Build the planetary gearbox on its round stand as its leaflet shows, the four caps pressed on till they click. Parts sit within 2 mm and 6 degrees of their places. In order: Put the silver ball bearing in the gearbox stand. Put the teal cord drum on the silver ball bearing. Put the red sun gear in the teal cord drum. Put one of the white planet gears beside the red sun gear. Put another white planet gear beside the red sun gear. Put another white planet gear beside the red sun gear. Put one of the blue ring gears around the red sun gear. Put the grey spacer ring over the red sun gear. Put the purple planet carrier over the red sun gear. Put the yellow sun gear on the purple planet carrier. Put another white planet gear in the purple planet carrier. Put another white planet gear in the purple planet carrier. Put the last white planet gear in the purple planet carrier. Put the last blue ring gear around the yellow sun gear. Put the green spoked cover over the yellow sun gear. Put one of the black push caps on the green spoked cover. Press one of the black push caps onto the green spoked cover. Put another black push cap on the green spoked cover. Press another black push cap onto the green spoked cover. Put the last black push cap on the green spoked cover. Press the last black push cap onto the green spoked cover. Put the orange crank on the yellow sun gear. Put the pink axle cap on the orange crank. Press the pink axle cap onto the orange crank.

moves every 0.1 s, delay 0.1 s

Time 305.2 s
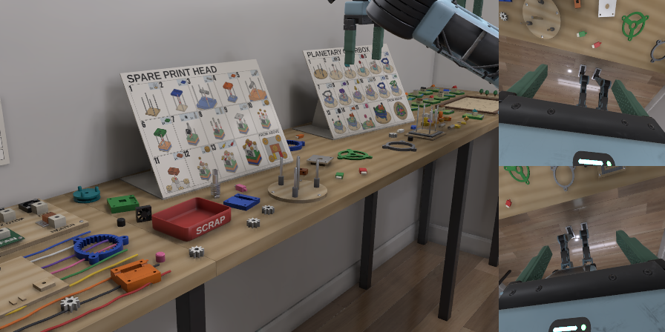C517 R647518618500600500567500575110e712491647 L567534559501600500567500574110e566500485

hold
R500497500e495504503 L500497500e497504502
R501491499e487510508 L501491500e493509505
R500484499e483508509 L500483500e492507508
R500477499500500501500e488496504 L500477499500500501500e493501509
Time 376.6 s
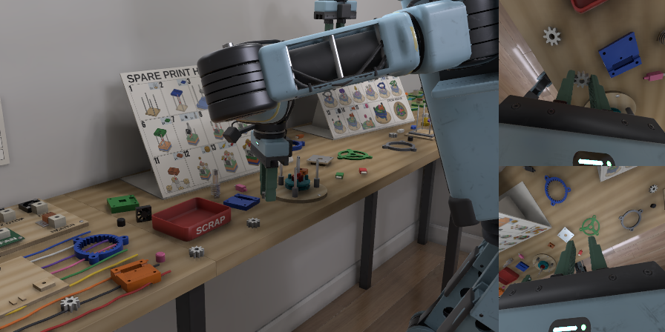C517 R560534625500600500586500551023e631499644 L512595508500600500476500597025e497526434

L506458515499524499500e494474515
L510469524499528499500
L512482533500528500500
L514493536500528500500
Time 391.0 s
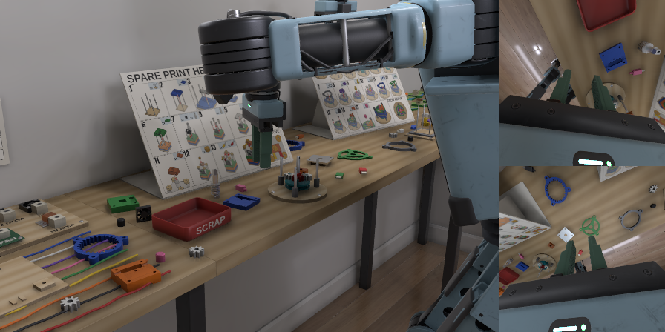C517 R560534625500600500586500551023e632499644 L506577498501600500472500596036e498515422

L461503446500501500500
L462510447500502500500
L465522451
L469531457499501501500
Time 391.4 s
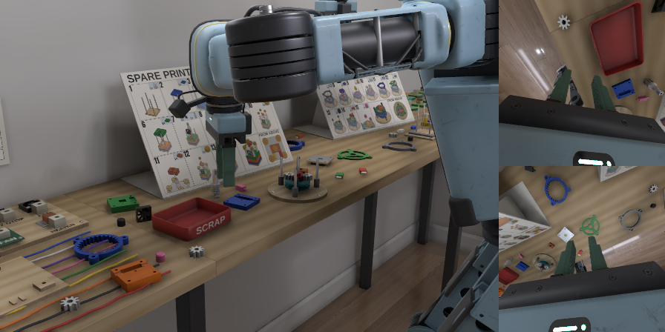C517 R560534625500600500586500551023e632499644 L489579475501600501474500597036e508514401

L478532469
L486527481
L494516491
hold
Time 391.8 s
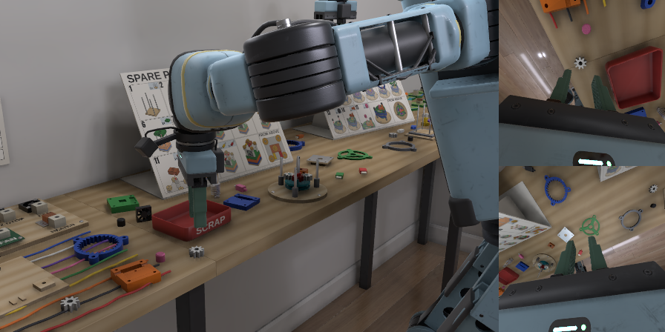C517 R560534625500600500586500551023e631499644 L479592461501600500475500597036e513517394

hold
hold
L500500501500501500500
hold
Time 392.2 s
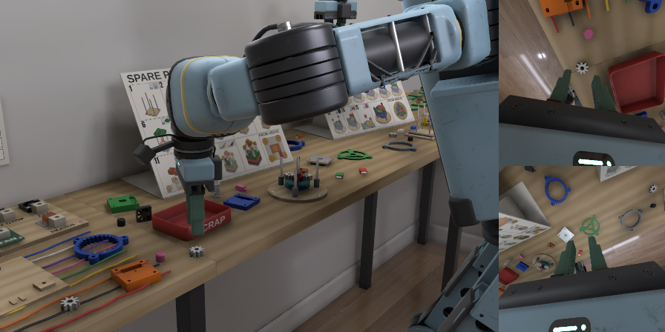C517 R560534625500600500586500551023e631499644 L479593460500600500475500597036e513518394

L500500500500504500500
L500500500500510500500
L500500500500518500500
L500499500500525500500
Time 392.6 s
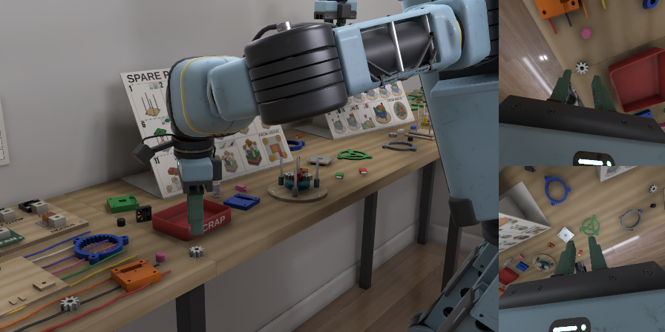C517 R560534625500600500586500551023e631499644 L479593460500600500482500598036e513518394

L500499500500529500500e499496501
L500499501500529500500
L500500501500526500500
L501501500500521500500
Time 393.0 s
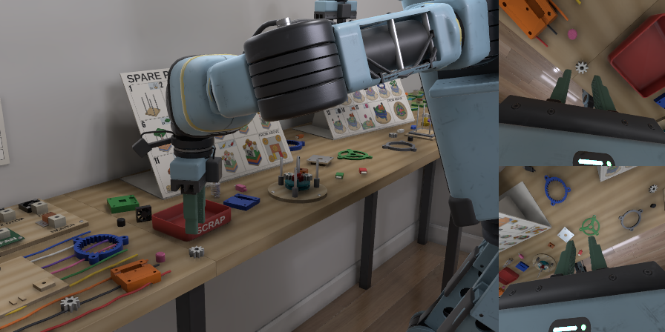C517 R560534625500600500586500551023e632499644 L479593460500600500522500597036e513517394

L500500500500514500500
hold
L500500500500502500500
hold
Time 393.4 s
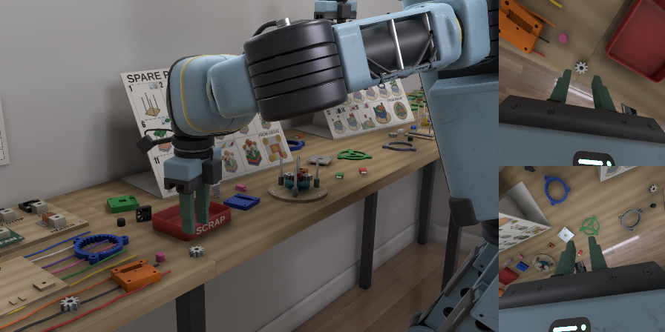C517 R560534625500600500586500551023e631499644 L479593460500600500543500590036e513517394

hold
L500511499
L500522499
L500527500
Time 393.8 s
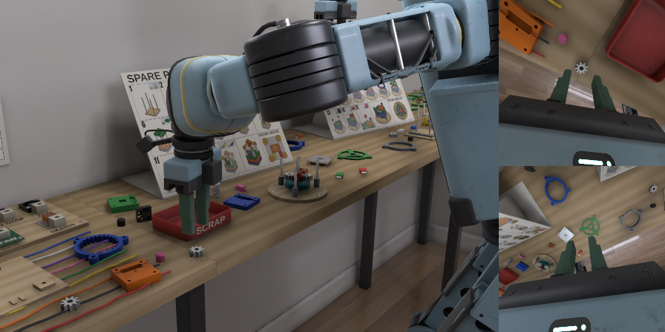C517 R560534625500600500586500551023e632499644 L479594460500600500544500590036e513517395

L500524500
L500518500
L500512500
L500506500
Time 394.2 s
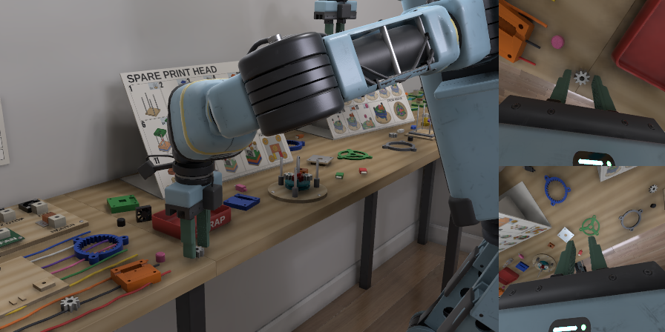C517 R560534625500600500586500551023e631499644 L479605460500600500544500590036e512521396

hold
hold
L500502500499500500464
hold
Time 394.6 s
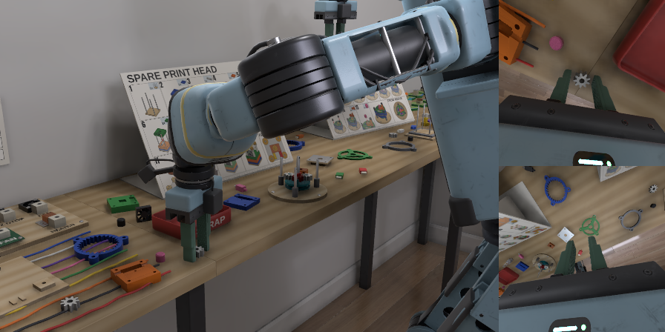C517 R560534625500600500586500551023e632499644 L479606460500600500544500590036e512522397

hold
L499502497500499500500
hold
hold
